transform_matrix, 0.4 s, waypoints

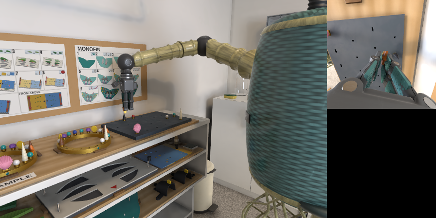R 731 -367 936, 0 -1 -100, 61 -80 0, 10. Base. Camera 332 661 1162, 19 -96 -21, -98 -20 0
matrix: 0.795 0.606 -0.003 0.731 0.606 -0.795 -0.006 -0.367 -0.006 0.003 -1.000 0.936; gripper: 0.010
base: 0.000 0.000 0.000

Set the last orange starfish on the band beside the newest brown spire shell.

matrix: 0.950 0.313 0.006 0.765 0.313 -0.950 0.000 -0.227 0.006 0.002 -1.000 0.942; gripper: 0.000
